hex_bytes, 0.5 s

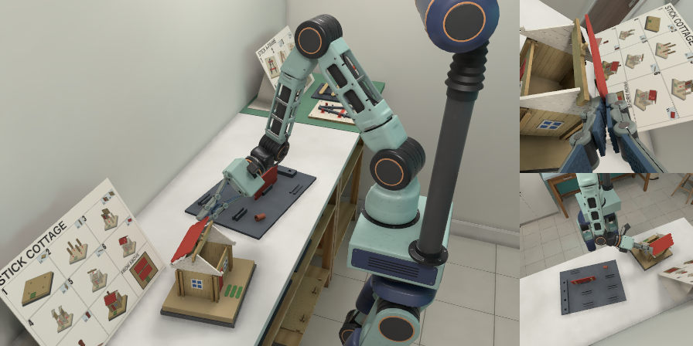R -145 845 1145, -66 41 -63, -63 -76 15, 3. Base. Camera 1023, 0 53 85, 100 0 0

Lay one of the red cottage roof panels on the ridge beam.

79477084F800800800FFF800800800
